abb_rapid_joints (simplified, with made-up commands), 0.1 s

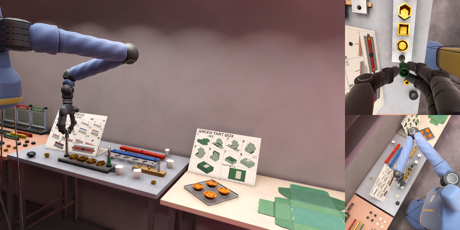R joints 90 41 -117 131 -70 -16 6, 491 -197 993, -5 -2 -100, -99 16 4, 13, tips 0 -18 176, 15 18 178, -15 18 178. Torso joints 924. Base. Camera -900 -1172 1419, 96 20 -17, 22 -97 7
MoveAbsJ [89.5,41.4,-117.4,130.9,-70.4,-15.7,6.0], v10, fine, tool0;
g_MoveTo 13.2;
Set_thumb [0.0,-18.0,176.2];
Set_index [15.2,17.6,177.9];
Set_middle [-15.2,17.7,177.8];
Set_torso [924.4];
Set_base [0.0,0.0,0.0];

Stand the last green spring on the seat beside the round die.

MoveAbsJ [88.5,41.3,-117.7,130.2,-69.9,-16.8,5.4], v80, fine, tool0;
g_MoveTo 0.3;
Set_thumb [0.0,-9.5,173.0];
Set_index [15.2,10.5,175.4];
Set_middle [-15.2,10.5,175.2];
